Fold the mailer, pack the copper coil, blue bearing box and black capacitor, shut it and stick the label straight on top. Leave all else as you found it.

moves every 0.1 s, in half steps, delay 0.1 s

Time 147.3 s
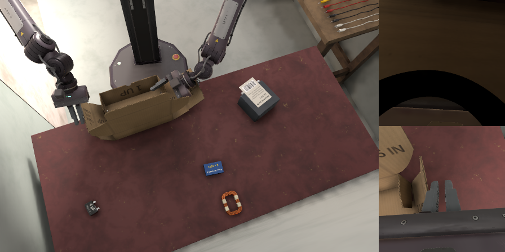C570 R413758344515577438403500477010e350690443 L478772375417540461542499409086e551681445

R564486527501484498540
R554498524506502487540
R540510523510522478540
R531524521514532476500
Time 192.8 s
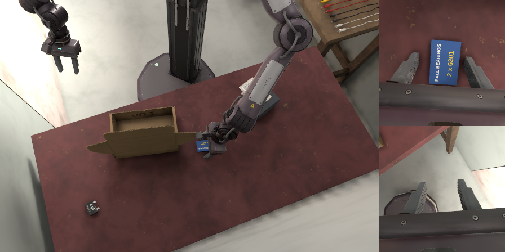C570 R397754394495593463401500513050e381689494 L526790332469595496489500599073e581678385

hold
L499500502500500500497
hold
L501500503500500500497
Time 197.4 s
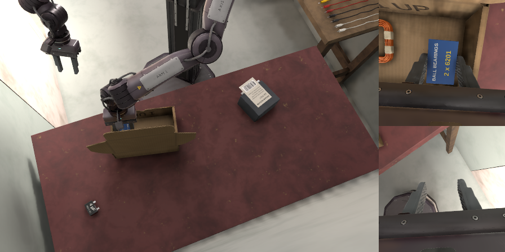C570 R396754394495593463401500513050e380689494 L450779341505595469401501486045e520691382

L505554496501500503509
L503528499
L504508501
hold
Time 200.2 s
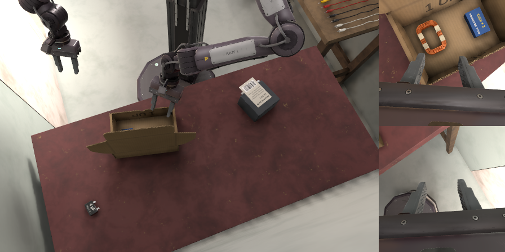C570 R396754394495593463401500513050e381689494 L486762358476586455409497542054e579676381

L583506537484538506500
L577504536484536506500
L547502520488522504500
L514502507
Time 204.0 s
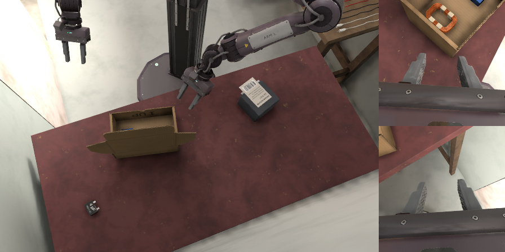C570 R402753404492579439401500512050e440709517 L506763367458579455427500569051e597662391

hold
hold
hold
B500498502
B502494509
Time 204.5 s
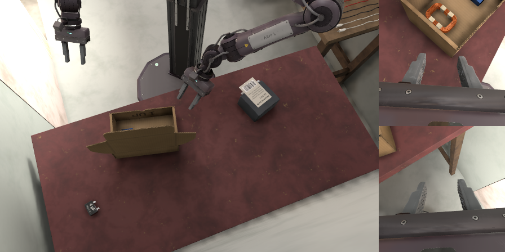C570 R402753403492579439401500512050e440709517 L506763367458579455427500569051e597662391

B504488519
B507481528
B509474537
B511469546
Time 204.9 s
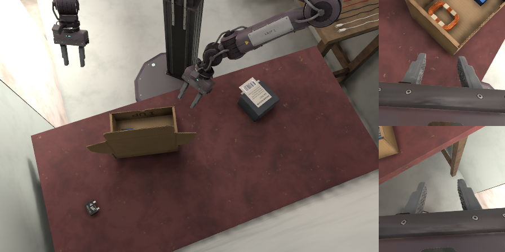C570 R401753399495579439400500507050e432709515 L507763369460579453424500565051e596662397

B512464553
R501502503 B514460560
B516457566
B518454571
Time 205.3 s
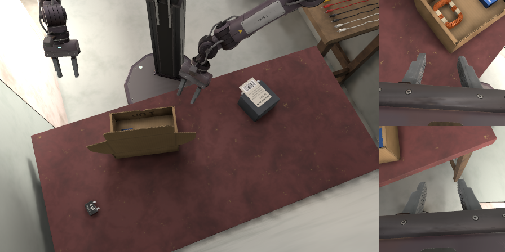C570 R397753386506579439400500491050e410709505 L507763373468579447414500552051e591662415

B519451575
B520449578
B520448578
B520448578
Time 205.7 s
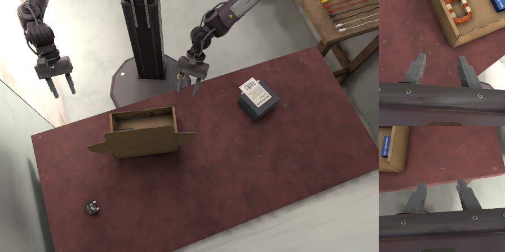C570 R397753366519579442405500468050e383709485 L507763379481579441405500531051e579662439

B520449578
B519451576
B518453572
B517456567
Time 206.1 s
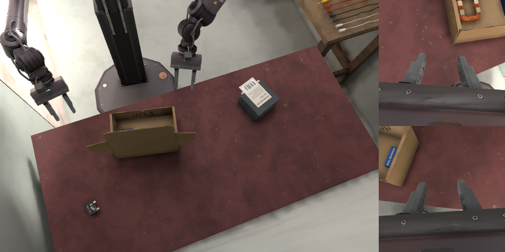C570 R402753346533579448415500447050e359709458 L505763385496579438400500507051e561662461

B515459561
B513464555
B511468548
B509474539
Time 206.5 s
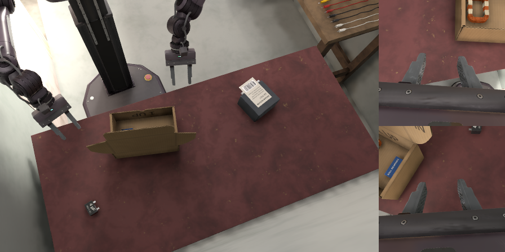C570 R409753331542579456427500431050e345709433 L502763389508579439401500488051e543662474

B507480530
B505486521
B502492511
hold
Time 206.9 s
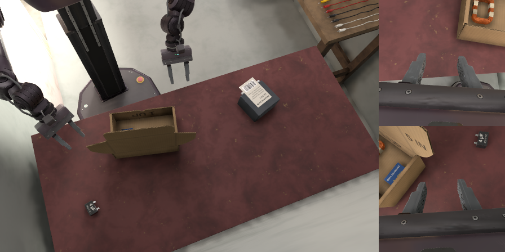C570 R413753324547579460434500424050e340709420 L501763391514579440402500478051e532662480

hold
hold
hold
hold
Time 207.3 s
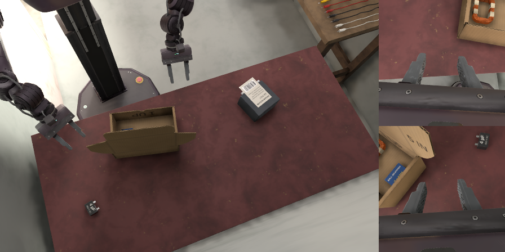C570 R414753324547579460435500424050e340709419 L501763391514579440403500477051e532662480

hold
hold
hold
hold
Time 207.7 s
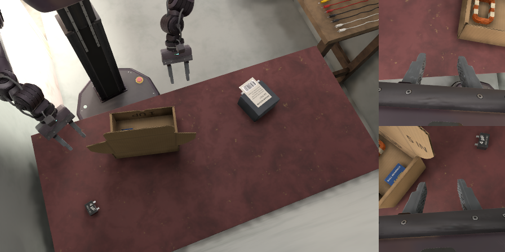C570 R414753324547579460435500424050e340709419 L501763391514579440403500477051e532662480

R499506502 L499504502
R499516502e501516498 L499516502e500512500
R497528501e501530498 L497528501e500526500
R497528501e501532498 L497528501e501526503
R500516500e501518498 L498516499e501514503
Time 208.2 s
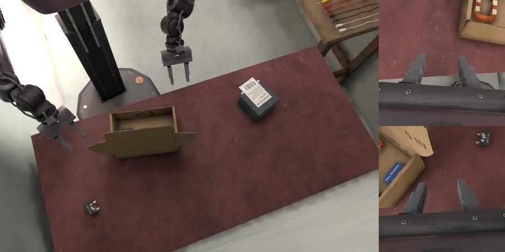C570 R414756324547579460435500424050e340712419 L501767391514579440403500477051e532665480

R499506502
hold
L498502503
hold
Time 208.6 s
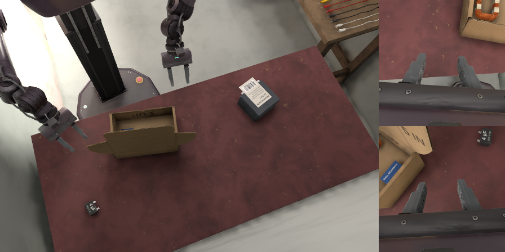C570 R414758324547579460435500424050e340714419 L501768391514579440403500477051e532667480

R497502501500500500506
R489506478506518499500
R473512440516546498512
R465516420523564499500
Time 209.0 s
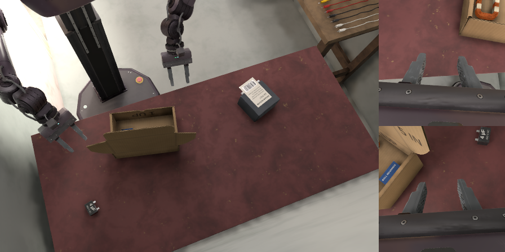C570 R413759322545579459431502428050e341715418 L501768391514579440403500477051e532667480

R465516416526568498508
R470512417526568498500
R480510416524568500506 L497500501
R492508419524568500500
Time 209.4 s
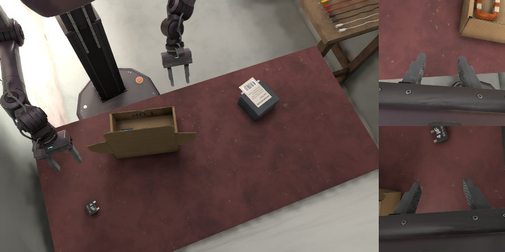C570 R406762304524587457405513472069e355721408 L501769391514579440403500477051e532667480

R500504418523568499506
R512506421523568499500
R524512432524566500506
R538518444524566500500
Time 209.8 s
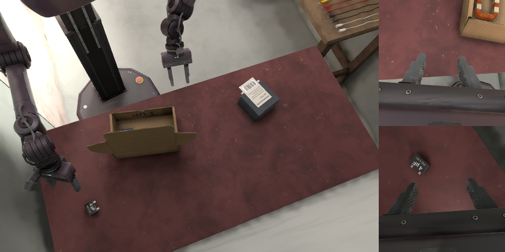C570 R407763285505594467404514526081e364721384 L501768391514579440403500477051e532667480

R550526454523568499504
R554536464520562499500
R551548474517552500500
R542554485513540499500
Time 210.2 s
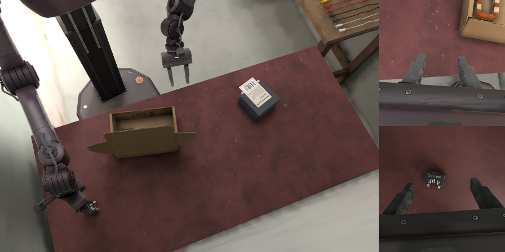C570 R417769274493599486430505571091e379712362 L501768391514579440403500477051e532667480

R521558495507520500500
R504552501503506499500
R499530504
hold
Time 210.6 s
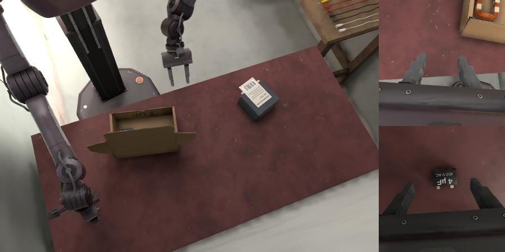C570 R423781272490599495445499584091e389702353 L501768391514579440403500477051e532667480

hold
hold
R496524502
R494544501
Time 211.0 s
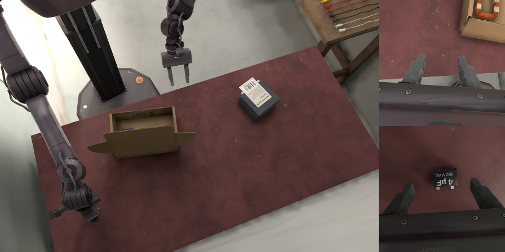C570 R423782272491599494445500583091e390702353 L501768391514579440403500477051e532667480

R494540501
R496528502
R498516503
hold
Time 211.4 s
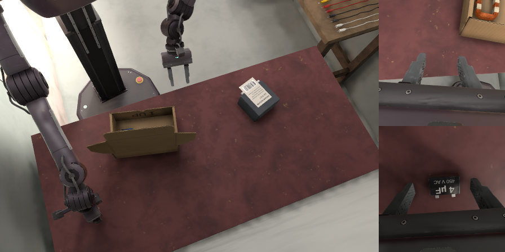C570 R423790272491599494445500583091e392698350 L501768391514579440403500477051e532667480

hold
R496500502500498500500
R496500502
R496500502500500500495
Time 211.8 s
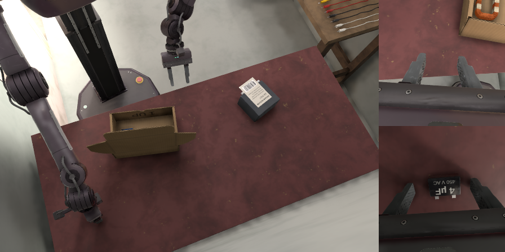C570 R423790272491599494444500583091e392698349 L501768391514579440403500477051e532667480

hold
hold
hold
R498500503498500499495
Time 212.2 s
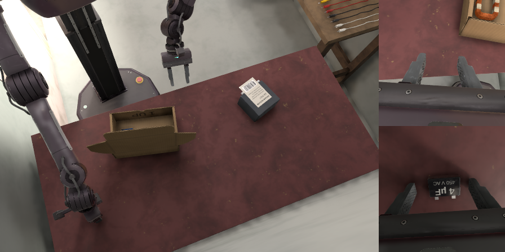C570 R423790272491599494444499583086e392698349 L501768391514579440403500477051e532667480

hold
R498500503500500500495
R497498501
R496500502500500500495
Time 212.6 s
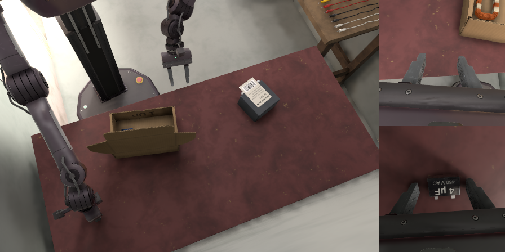C570 R423790272491599494444500583076e392698350 L501768391514579440403500477051e532667480

hold
R496500502501500498495
hold
R499500502500500500495
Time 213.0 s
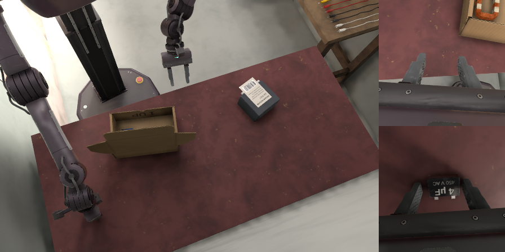C570 R423790272491599494444500583066e392698350 L501768391514579440403500477051e532667480

hold
R498500503500500500495
hold
R496500502500500500495
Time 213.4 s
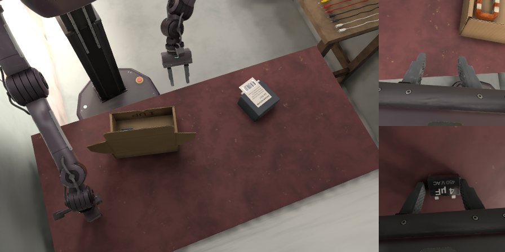C570 R423790272491599494444500583056e392698349 L501768391514579440403500477051e532667480

hold
R498500503498500499495
hold
R498500503500500500495
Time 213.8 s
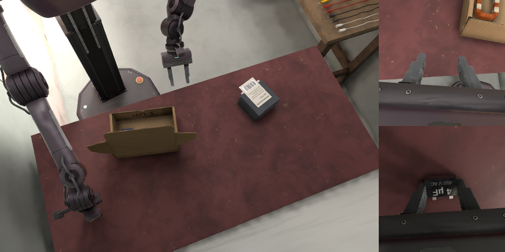C570 R423790272491599494444500583047e392698350 L501768391514579440403500477051e532667480

hold
R497500501500500500495
hold
hold
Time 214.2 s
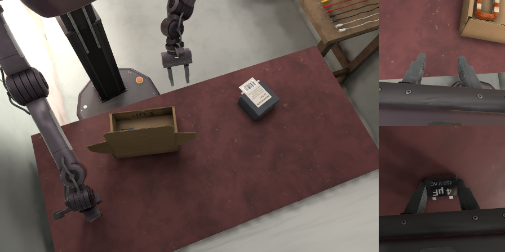C570 R423790272491599494444500583046e392698349 L501768391514579440403500477051e532667480

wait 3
R497498505
hold
hold
R496500502
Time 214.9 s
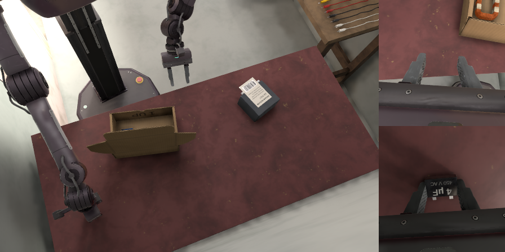C570 R423790272491599494444500583046e392699350 L501768391514579440403500477051e532667480

hold
R496496502
R495468504500498500500
R490440510500496500500
R476430528500490500500
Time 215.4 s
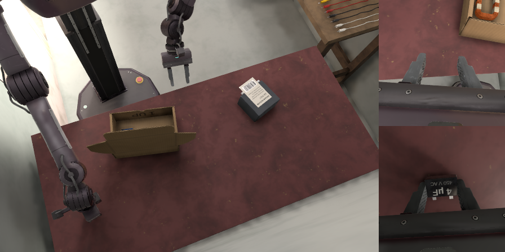C570 R422787272491599494444500583046e390701352 L501768391514579440403500477051e532667480

R461432543500484500500
R450436556500480500500
R444440561502476501500
R447444568502474501500
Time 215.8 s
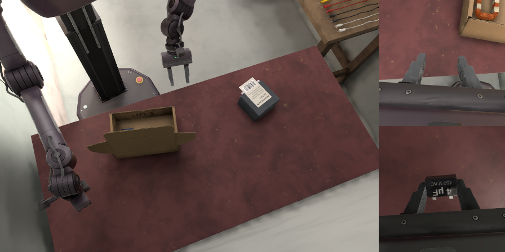C570 R415772280492599492435501576046e378713365 L501768391514579440403500477051e532667480

R452448571502474501500
R467458581502472501500
R482470594502472501500
R496482601502474501500
